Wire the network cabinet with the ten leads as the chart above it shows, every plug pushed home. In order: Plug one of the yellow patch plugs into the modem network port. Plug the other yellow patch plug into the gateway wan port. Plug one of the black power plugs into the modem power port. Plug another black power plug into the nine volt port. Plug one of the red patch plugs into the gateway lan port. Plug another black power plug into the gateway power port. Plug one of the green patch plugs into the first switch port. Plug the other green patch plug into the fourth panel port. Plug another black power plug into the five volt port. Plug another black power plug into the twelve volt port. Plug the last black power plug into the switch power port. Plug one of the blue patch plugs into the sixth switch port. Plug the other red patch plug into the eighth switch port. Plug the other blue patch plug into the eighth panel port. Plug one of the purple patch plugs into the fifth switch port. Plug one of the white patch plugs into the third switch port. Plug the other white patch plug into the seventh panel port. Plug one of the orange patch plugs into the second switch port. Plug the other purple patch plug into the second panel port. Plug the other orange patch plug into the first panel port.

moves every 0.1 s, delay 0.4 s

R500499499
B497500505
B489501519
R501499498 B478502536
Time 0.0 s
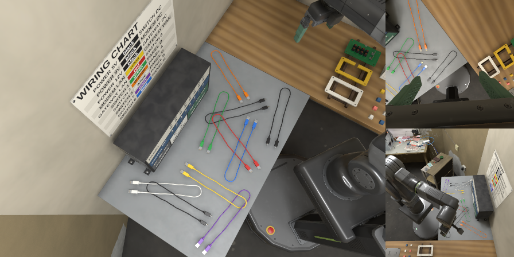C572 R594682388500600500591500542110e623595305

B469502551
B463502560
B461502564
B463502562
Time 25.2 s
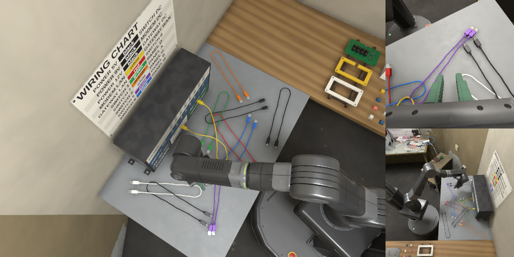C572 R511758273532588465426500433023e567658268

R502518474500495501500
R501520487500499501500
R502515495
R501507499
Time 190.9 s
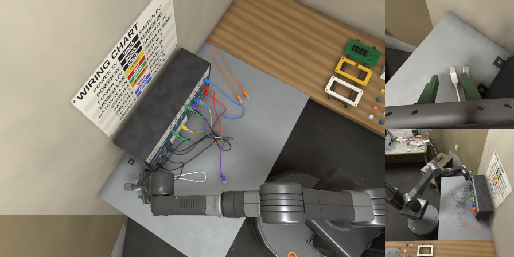C572 R446770275453588497482493598042e553674259

hold
hold
R501506500500499500500
R502512500500498501500
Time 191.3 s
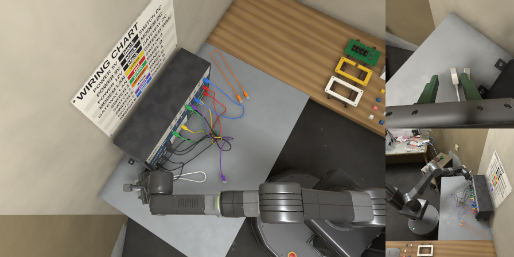C572 R446770275454589497481493598042e553674259

R502515500
R502513500
R501508500
hold
hold
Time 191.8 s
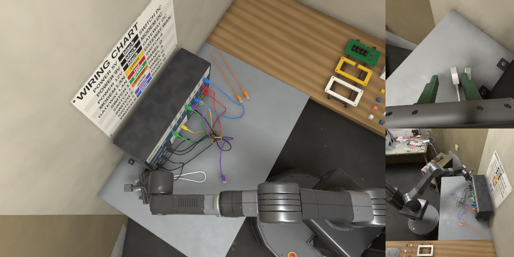C572 R446774275453588496479493598042e552676259

R501498500500500500460
R501498500500500500460
R501499500500500500460
R501499500500500500461
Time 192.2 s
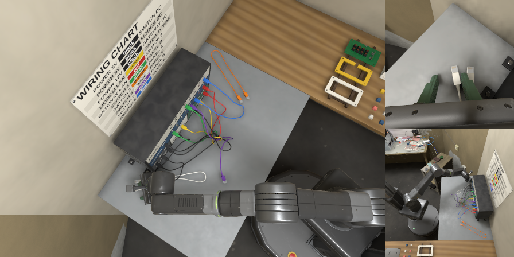C572 R446777274453588496479493598042e551677259

hold
hold
hold
hold
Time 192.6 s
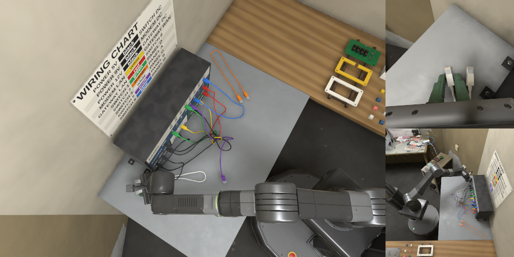C572 R446776275453588496479493598012e551677259

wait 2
R502489500
R504478501
R513465503
R525460506500501500500
R538460509500504500500
R548467512499508500500
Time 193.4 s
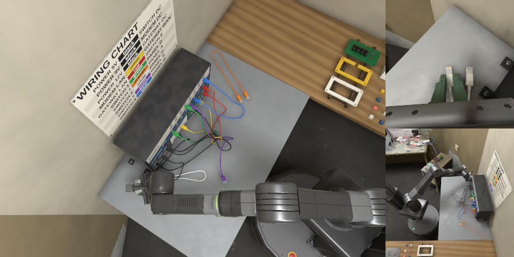C572 R446772275453588496479493598012e553675259

R553470512499512500500
R554471512499515499500
R553471512499517499500
R552471514499518500500
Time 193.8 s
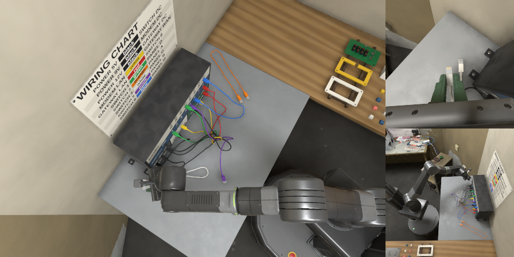C572 R461757278452588499485494599012e567658260

R552474518499519500500
R552478524499520500500
R548485532499520500500
R544491540499519500500
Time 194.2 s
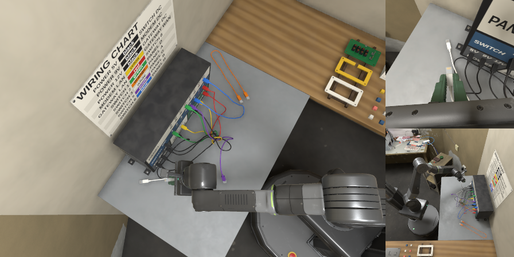C572 R483744283453588508509495599012e586642259

R539498546500517500500
R534503550500514500500
R526507549500511500500
R518508545500508500500
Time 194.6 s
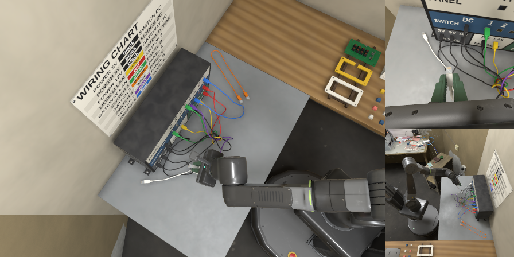C572 R504738296457588520537498593012e602634261

R503509538
R488508532500502500500
R477508525
R472508520
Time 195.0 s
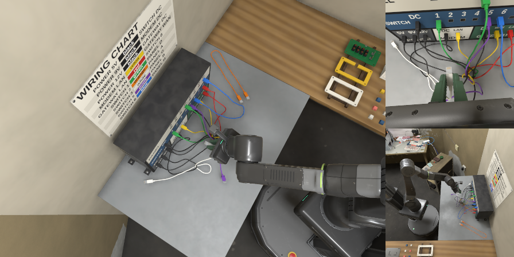C572 R516740317460588526552498585012e605634267

R474507516
R477505514
R481503512
R483502511
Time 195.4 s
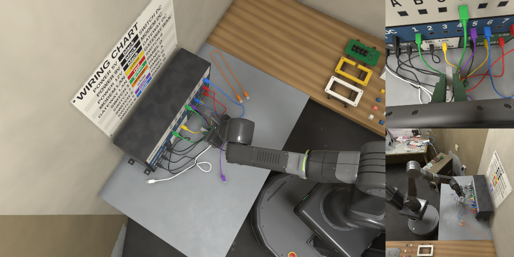C572 R507744328461588527554498584012e594639274

R485501510
R487501508
R493500505
hold
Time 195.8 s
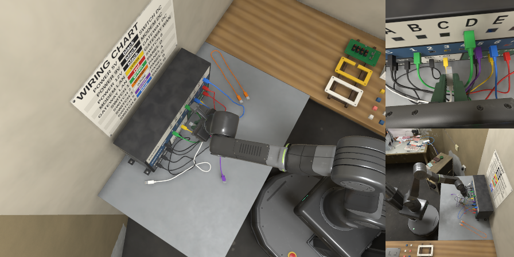C572 R498746334461588527554498584012e587644277

hold
hold
R498500501501500501500
R495500502
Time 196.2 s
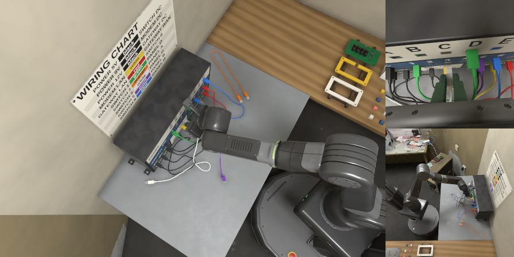C572 R494747336461588527554498584012e584646279

R494500503
R495499504
R495499505
R494499504
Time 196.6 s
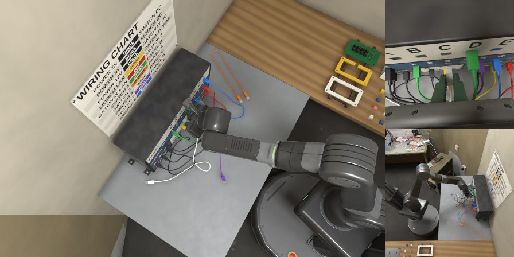C572 R493747337460588528554498584012e583647279

R492499505
R493499505
R492499505
R492499505
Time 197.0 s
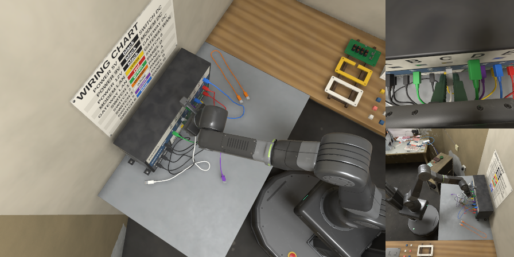C572 R491747338461588527554498584012e581649280

hold
hold
R499499501
R502499499
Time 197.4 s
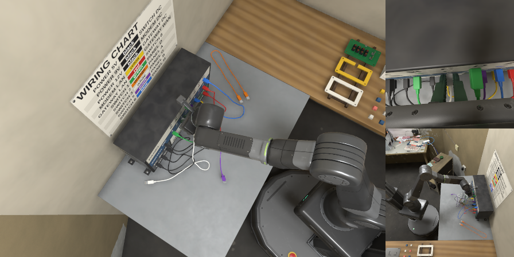C572 R489747339462589527554498584012e580650281

R503499499
hold
hold
R502499499500500500511
hold
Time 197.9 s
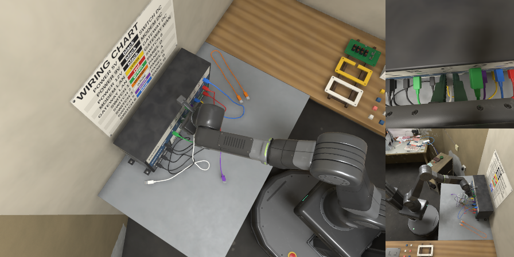C572 R489747339460587528554498584012e580649281

hold
hold
hold
hold
R503494499
